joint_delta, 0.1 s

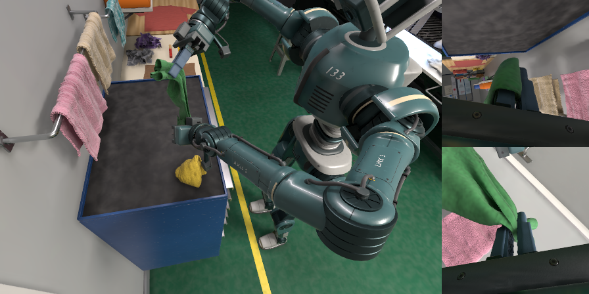R joints 114 41 -94 111 -104 37 -105, 522 -5 1317, 61 67 -43, -42 73 54, 7. L joints 106 40 -117 107 86 -13 -11, 526 16 1133, 42 -73 -53, 90 27 35, 4. Torso joints 503. Base. Camera 506 489 1639, -14 -60 -79, -98 18 4

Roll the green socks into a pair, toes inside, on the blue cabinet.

R496499499504490499509499 L505498493499509505397499 B500500500
